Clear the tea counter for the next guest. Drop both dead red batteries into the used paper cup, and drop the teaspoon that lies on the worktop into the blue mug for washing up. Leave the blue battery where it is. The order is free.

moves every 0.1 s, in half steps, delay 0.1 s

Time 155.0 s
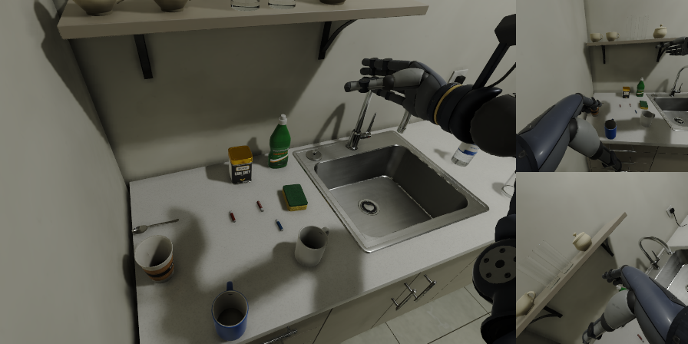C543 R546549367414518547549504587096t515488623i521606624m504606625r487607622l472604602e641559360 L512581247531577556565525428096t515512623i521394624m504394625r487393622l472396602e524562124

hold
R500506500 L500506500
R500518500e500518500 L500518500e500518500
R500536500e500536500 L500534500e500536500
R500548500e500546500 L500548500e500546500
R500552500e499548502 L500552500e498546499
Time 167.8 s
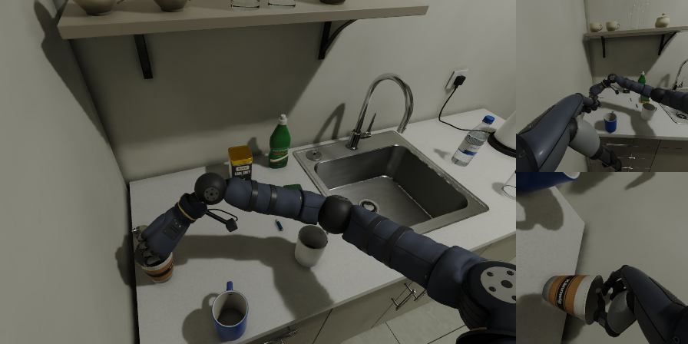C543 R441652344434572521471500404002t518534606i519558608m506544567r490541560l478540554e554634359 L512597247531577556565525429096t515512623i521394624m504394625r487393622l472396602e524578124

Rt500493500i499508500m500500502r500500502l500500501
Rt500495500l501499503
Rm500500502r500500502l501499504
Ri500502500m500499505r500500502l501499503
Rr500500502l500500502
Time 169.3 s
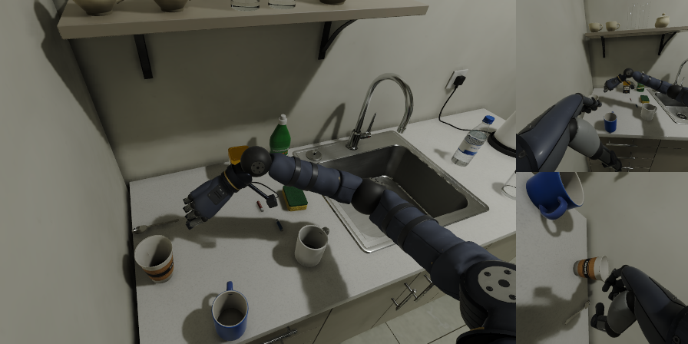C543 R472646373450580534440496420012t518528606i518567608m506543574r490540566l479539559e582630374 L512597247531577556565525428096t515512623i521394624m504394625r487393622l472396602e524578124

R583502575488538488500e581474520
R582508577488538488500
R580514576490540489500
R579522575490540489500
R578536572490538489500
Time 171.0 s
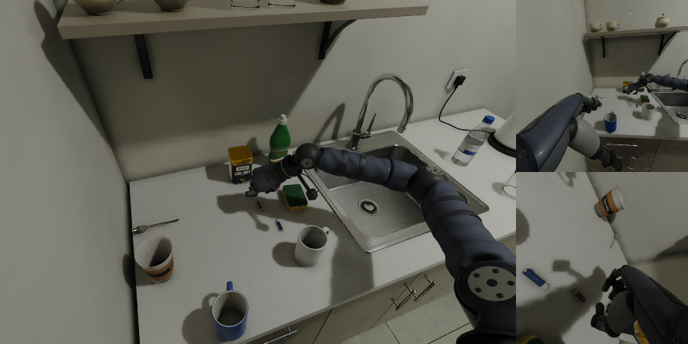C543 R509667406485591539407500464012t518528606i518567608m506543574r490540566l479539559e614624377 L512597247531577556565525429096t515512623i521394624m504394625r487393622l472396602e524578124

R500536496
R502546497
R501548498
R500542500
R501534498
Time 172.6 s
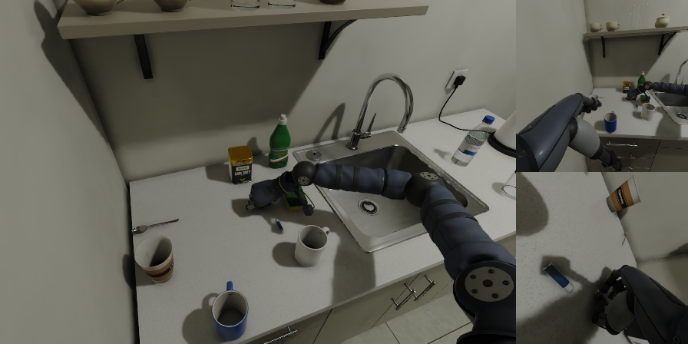C543 R509683405484591539407499464005t517532606i518562607m506543574r490540566l479539559e613628376 L512597247531577556565525429096t515512623i521394624m504394625r487393622l472396602e524578124

R502504501t500501500i500496501
Rt500502500i500496501
Rt500503500i500496501
R502504501t500503500i500495500
Rt500499500i500499500
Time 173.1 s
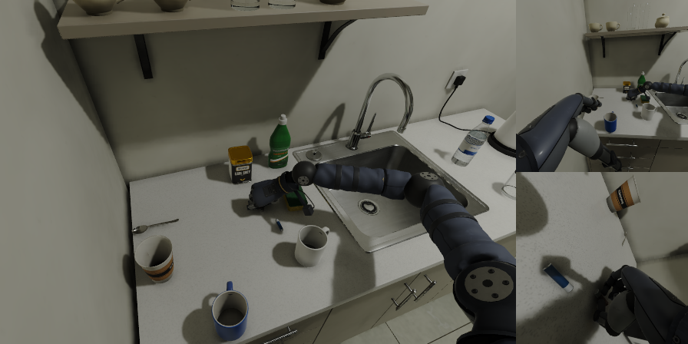C543 R509682405484591539407499464000t517535607i518556608m506543574r490540566l479539559e613628376 L512597247531577556565525429096t515512623i521394624m504394625r487393622l472396602e524578124

Rt500501498i500498498m500500499r500500499l500500499
Rt501503498i501497498m500500497r500500497l501500497
Rt501504498
Rm500500497r500500497l501501497
Rm500500497r500500497l500500498
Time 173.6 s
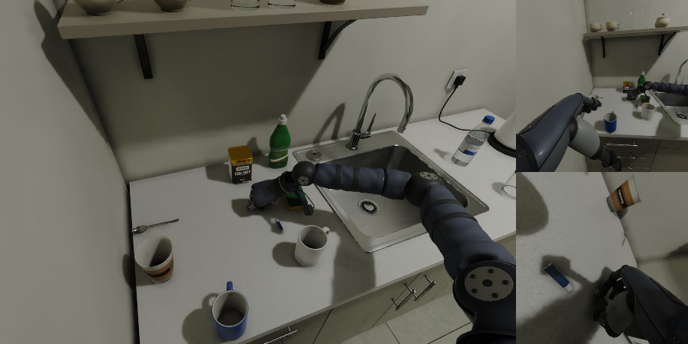C543 R509683405485591539407500464000t518535606i519556607m506543571r490540563l479539556e613628376 L512597247531577556565525428096t515512623i521394624m504394625r487393622l472396602e524578124

Rm500500497l500500498
Ri500496499m500500497r500500497l500500498
R500496500
R502490501m500500497r500501498l500501498
R500476500t500503499i500497499m500501498
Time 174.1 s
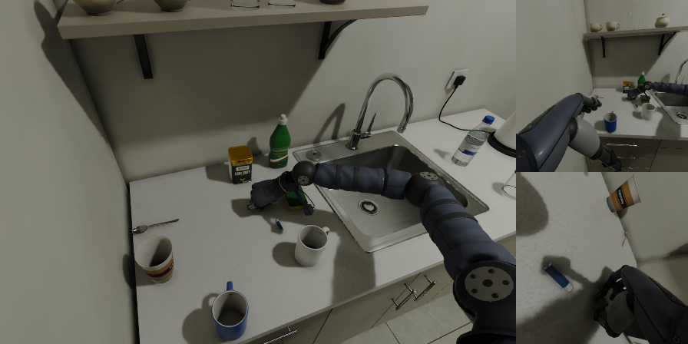C543 R509682405485591539407500464000t518535606i519556608m507543566r490540559l479540553e613628376 L512598247531577556565525428096t515512623i521394624m504394625r487393622l472396602e524578124

R496460495t500502499i500498499m500501500r500502500l500501500
R488444488502500501500r500501501
R479432480502496501500m500500502l500500501
R466426468503488502500r500500501l501500501
R451424454506478506500
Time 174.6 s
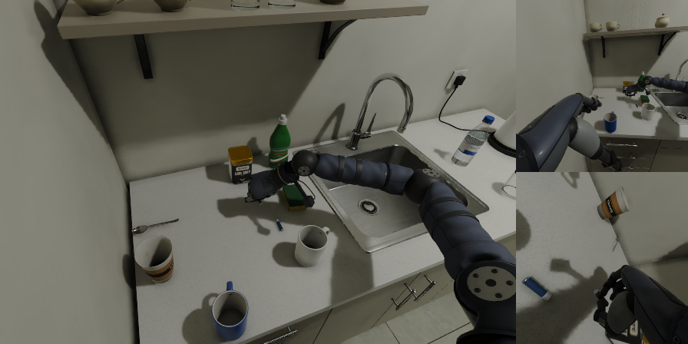C543 R504666401482590540408499461000t517535606i519556608m507544567r490542559l478541554e611625377 L512597247531577556565525429096t515512623i521394624m504394625r487393622l472396602e524578124

R437430441509470508500
R428438434510462511500
R420450427510458511500
R417462425510458511500
R415474424512458512500e422512491
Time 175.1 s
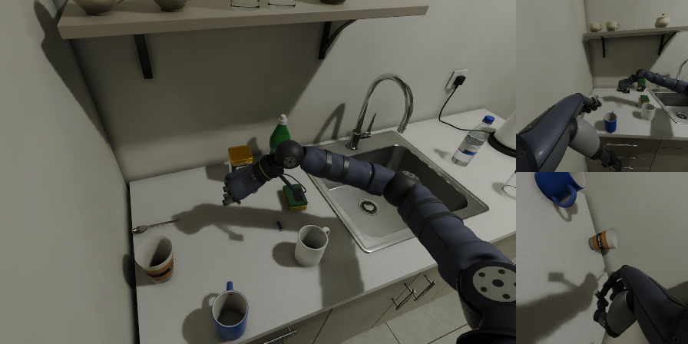C543 R484651383461584538427497432000t517535606i519556608m507544567r490542560l479541554e594629376 L512597247531577556565525429096t515512623i521394624m504394625r487393622l472396602e524578124

R413482423512458512500
R413488420509460512500
R411496419507462511500
R410504421508466510500
R410510421509470508500
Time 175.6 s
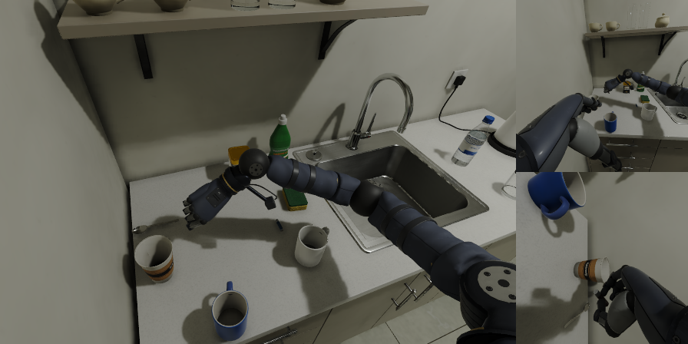C543 R457649358440575526459499409000t517535606i519556608m507544567r490542560l479541554e571633370 L512597247531577556565525429096t515512623i521394624m504394625r487393622l472396602e524578124

R416514426508476507500
R429516436506482506500
R445516451502488504500
R466512468501494503500e467498481
R481508484
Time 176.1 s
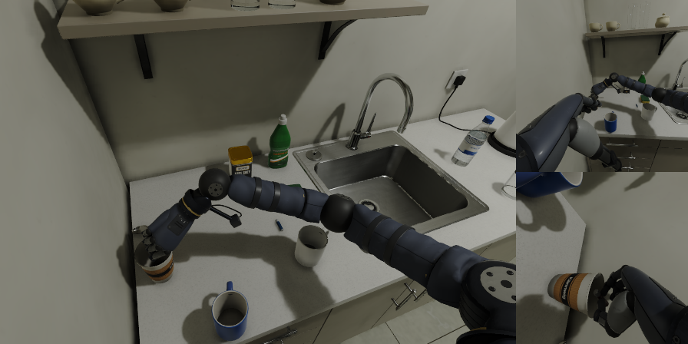C543 R441653345434572520471501404000t517535606i519556608m507544567r490542560l479541554e554634360 L512598247531577556565525429096t515512623i521394624m504394625r487393622l472396602e524578124

R494502494
hold
hold
hold
Rt500501500i500499499
Rt500500501i500499500
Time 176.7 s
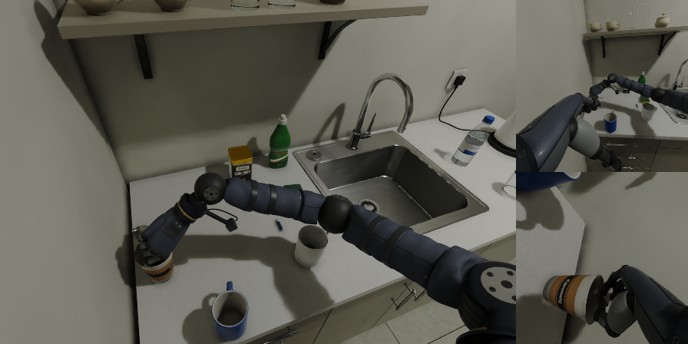C543 R441653344434572520471500404000t517535606i519556608m507544567r490542560l479541554e553634359 L512597247531577556565525428096t515512623i521394624m504394625r487393622l472396602e524578124

Rt500498500i500502500
Rt500497500i500503500
Rt500496499i499504499
Rt500493500i499509500m500500503r500500502l500500502
Rt500496500m500499505
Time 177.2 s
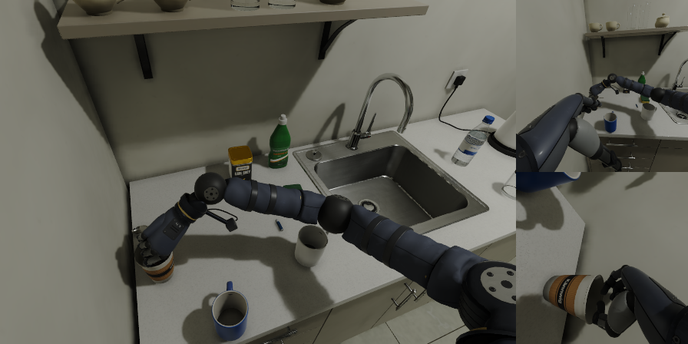C543 R441653344434572520471500404008t517529606i518561607m507544568r490542560l479541555e553634359 L512597247531577556565525429096t515512623i521394624m504394625r487393622l472396602e524578124

Rm500500505r499500503l500500503
Rm500500504
Rr500500502
R499494506498504499500r500500502l500499501
R497486517496510495500
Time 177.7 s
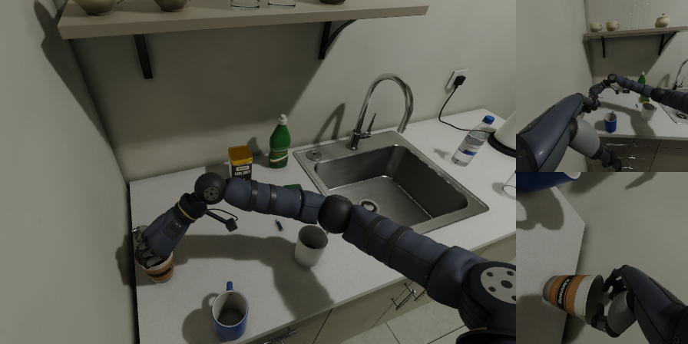C543 R441652345434573521470500405013t518527606i518566608m507544574r490542564l479540558e553634359 L512597247531577556565525429096t515512623i521394624m504394625r487393622l472396602e524578124

R494480529490524489500r500499501l500499501
R492478542481542484500r500499501
R490476548474556482500l501500501
R491480546470564480500r500499501
R490486543468566483500
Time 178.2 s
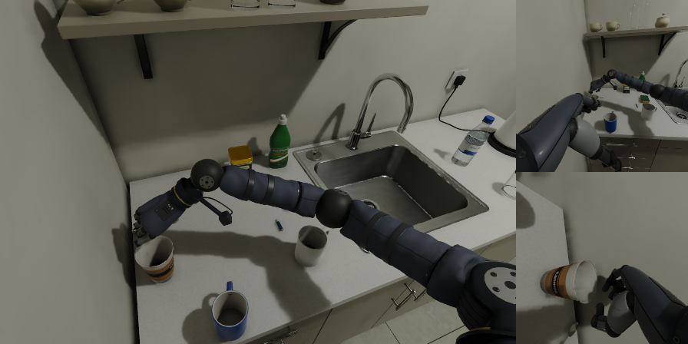C543 R440647356456585528434491425013t518527606i518566608m507544574r490541566l479539559e550627359 L512597247531577556565525429096t515512623i521394624m504394625r487393622l472396602e524578124

R490490540468568488500
R492496537468568490500
R494498538466570494500
R495502536467570497500e495488497
R495504536467570501500
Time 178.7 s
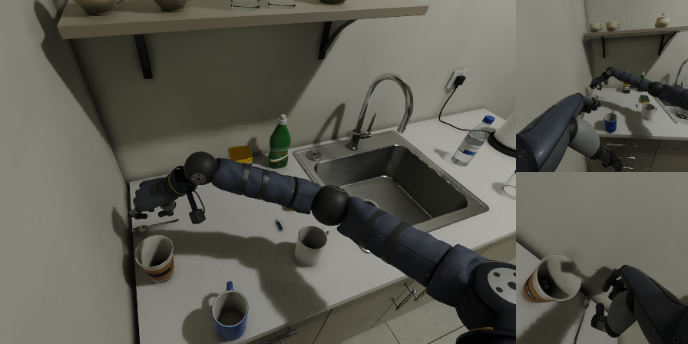C543 R438647366480596520403484484013t518527606i518566608m507544574r490540566l479540559e548623358 L512597247531577556565525429096t515512623i521394624m504394625r487393622l472396602e524578124

R496506535469568505500
R496512535468568507500
R496516535469570509500
R498520534471572513500
R500528535474572517500
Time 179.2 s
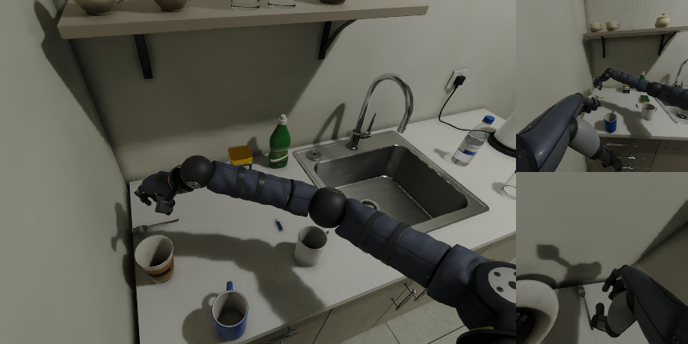C543 R437650375481598503416482550013t518527606i518566608m507544574r490540566l479540559e546625356 L512598247531577556565525429096t515512623i521394624m504394625r487393622l472396602e524578124

R500540535473570521500
R498552534476562521500
R499566530484546516500e497528486
R498562520491528511500e499522490
R499546509497512505500
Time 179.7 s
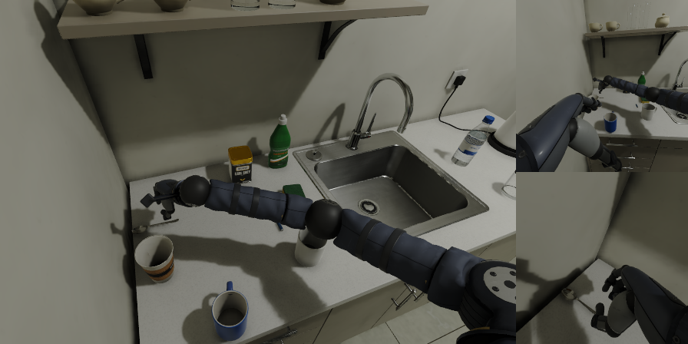C543 R436664383466594498452484586013t518527606i518566608m507544574r490540566l479540559e545632353 L512598247531577556565525429096t515512623i521394624m504394625r487393622l472396602e524578124

R501526503
hold
hold
hold
hold
R493506500
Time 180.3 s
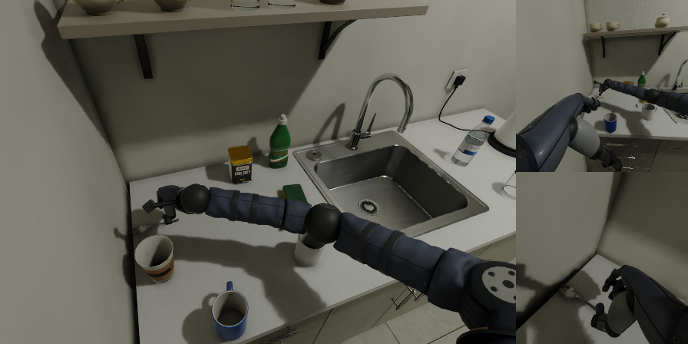C543 R436668383465594499453484587013t518527606i518566608m507544574r490540566l479540559e545634352 L512597247531577556565525429096t515512623i521394624m504394625r487393622l472396602e524578124

R485514498
R474526494
R469534493
R475540495500502500500
R486538496
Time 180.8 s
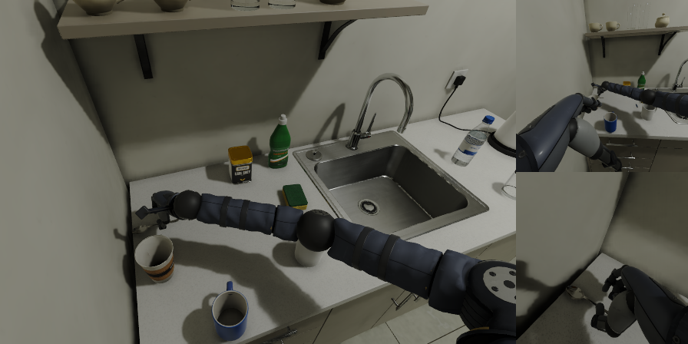C543 R430675382466594498454485587013t518527606i518566608m507544574r490540566l479540559e538633344 L512598247531577556565525429096t515512623i521394624m504394625r487393622l472396602e524578124

R492532498
R498526499
R500520500
R500512500
R498506499
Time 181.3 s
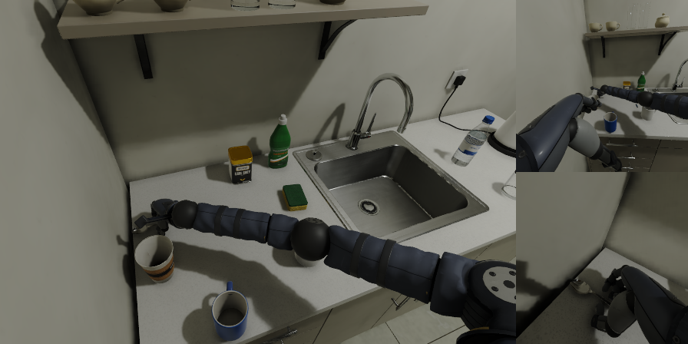C543 R429682382465594499454484587013t518527606i518566608m507544574r490540566l479540559e536634341 L512597247531577556565525429096t515512623i521394624m504394625r487393622l472396602e524578124

R500502500
hold
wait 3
Rt500505500i500495500
hold
Ri501495500
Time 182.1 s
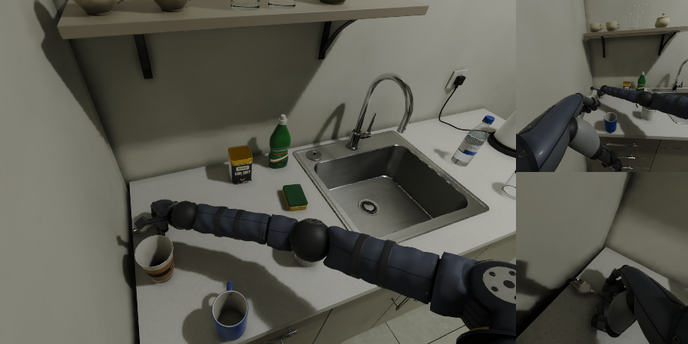C543 R429682382465594499454484587009t518530606i518564608m507544574r490540566l479540559e535634340 L512597247531577556565525429096t515512623i521394624m504394625r487393622l472396602e524578124

Rt500502500i501495500
Ri501495500
Rt500502500i500495500
Rt500503500i500495500
Rt500503500i500495500
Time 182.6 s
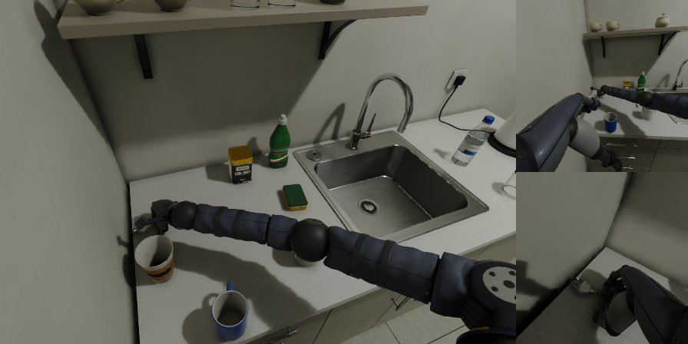C543 R429682382465594499454484587001t517534606i519556608m507544574r490540566l479540559e535634340 L512597247531577556565525429096t515512623i521394624m504394625r487393622l472396602e524578124

Rt500503500i501495499
Rt500503500
Rt500500499i500498499
Rt500502498i500497498m500500498r500500497l500500498
R500500500m500500497
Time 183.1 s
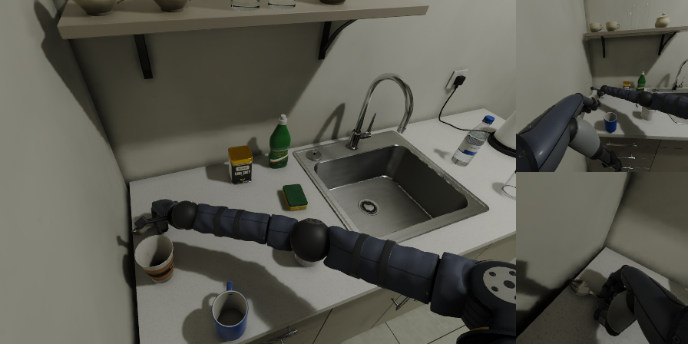C543 R429682382465594499454484587000t517536606i519552608m507544573r490540565l479540559e535634340 L512597247531577556565525429096t515512623i521394624m504394625r487393622l472396602e524578124

Rt501504498i501496498m500500497r500500497l500500497
Rm500500497r500500497
Rm500500497r500500497l501501498
Rm500500497r500500497l501501498
R502498501m500500497r500501497l500501498
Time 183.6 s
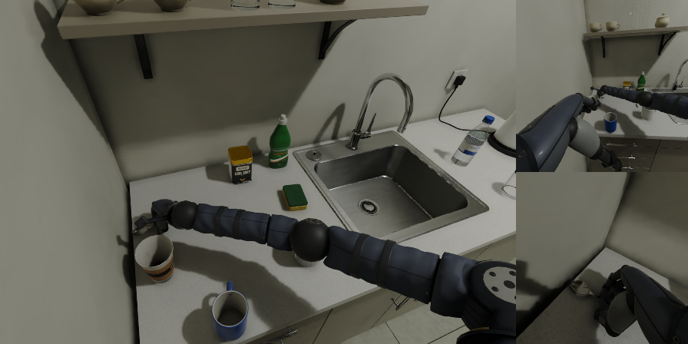C543 R429682382465594499454484587000t518536606i520551607m507544568r490540561l479540555e535634340 L512597247531577556565525429096t515512623i521394624m504394625r487393622l472396602e524578124

R504490500m500500497l500500498
R510476503
R517462503
R524448503m500501499r500501499l500501499
R531434500
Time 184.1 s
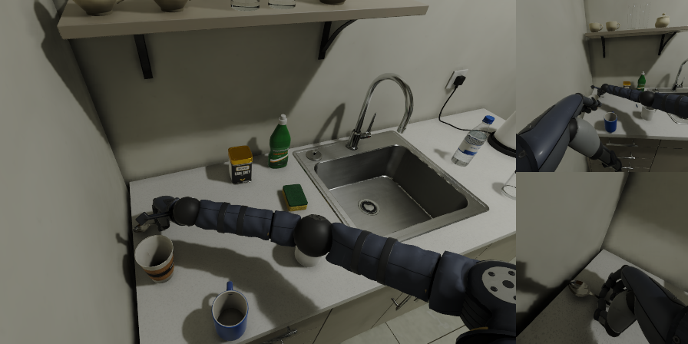C543 R432676382466594499454484587000t518536606i520551607m507544565r490541558l479541553e541635347 L512598247531577556565525429096t515512623i521394624m504394625r487393622l472396602e524578124

R541420494501498498500e544488552
R550410486e547482554
R557406476508490498500
R562410462521474496500
R563424454531460491500
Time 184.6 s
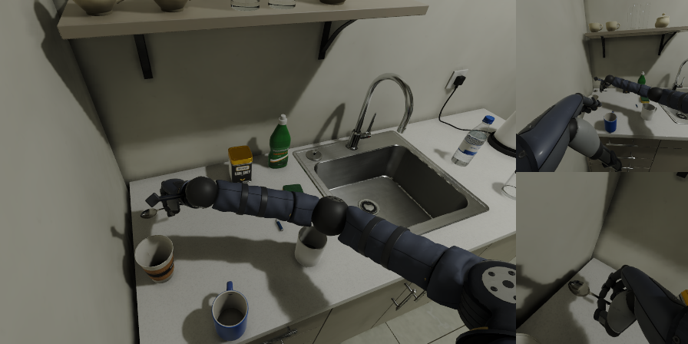C543 R444653379466594502449480584000t518536606i520551607m507545565r490542558l478542552e554632361 L512597247531577556565525428096t515512623i521394624m504394625r487393622l472396602e524578124

R558438446539452489500
R552450445542448488500
R547462444544446489500
R543470444544444489500e550474530
R541476443544444489500
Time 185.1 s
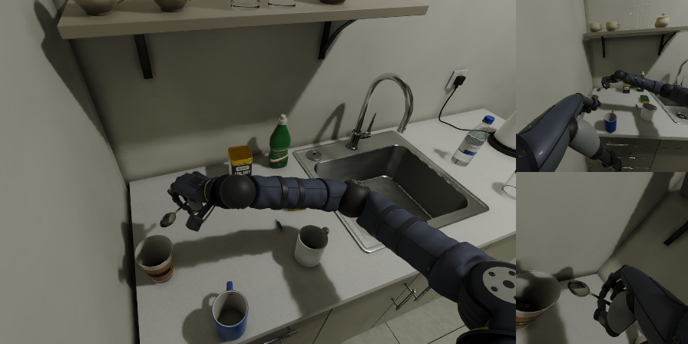C543 R459639365469592524417462541000t518536606i520551607m507545565r490542558l478542552e569627371 L512598247531577556565525428096t515512623i521394624m504394625r487393622l472396602e524578124

R541482443544444489500
R539486442546444490500
R539490439546446490500
R538494436544446489500
R537500434544446489500
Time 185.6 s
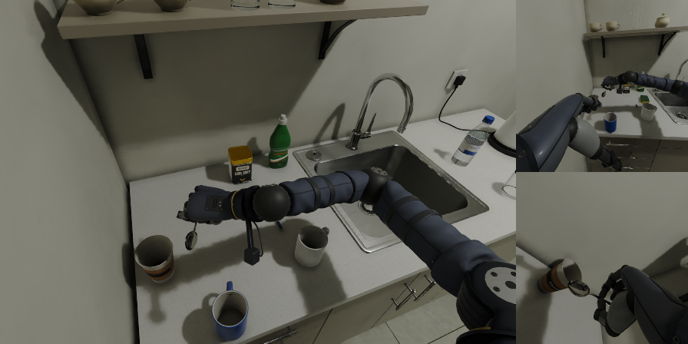C543 R470634350460581543408466479000t518536606i520551607m507545565r490542558l478542552e579622375 L512597247531577556565525428096t515512623i521394624m504394625r487393622l472396602e524578124

R538504432544446489500
R539508428544448489500
R539514419541450490500
R536522417534458490500e489490498
R528526421523470493500e478496494
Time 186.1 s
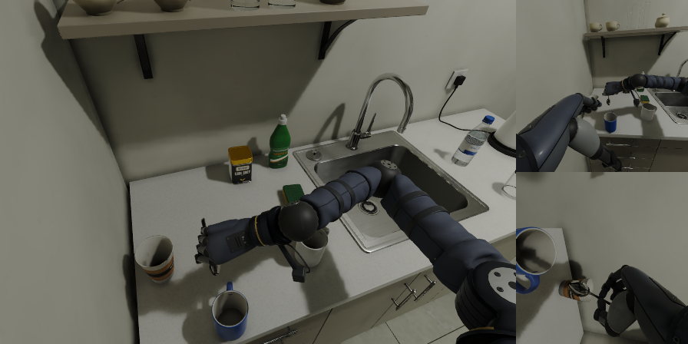C543 R480636331444566550429493430000t518536606i520551607m507545565r490542558l478542552e581618376 L512597247531577556565525428096t515512623i521394624m504394625r487393622l472396602e524578124

R520524435514482497500t501505498i500497499r499501499e475506492
R513520454e480506495
R507512476e488504497
Re493506496
hold
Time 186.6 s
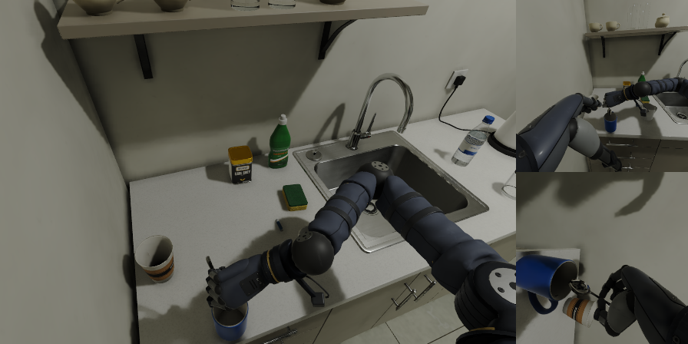C543 R484641318440563550437501422000t518537606i519551608m507545565r490542557l478542552e577620375 L512597247531577556565525429096t515512623i521394624m504394625r487393622l472396602e524578124

R500500500
hold
R501504498
R501512498
R505526496
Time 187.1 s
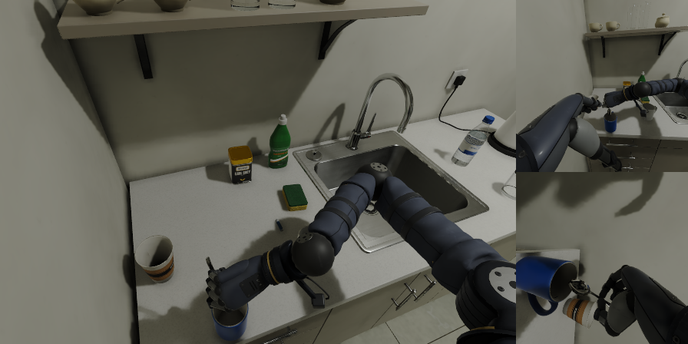C543 R484642318440563549437501423000t518537606i519551608m507545565r490542557l478542552e577621375 L512598247531577556565525429096t515512623i521394624m504394625r487393622l472396602e524578124

R509540493
R509548493
R509548493
R508542495
R505528496
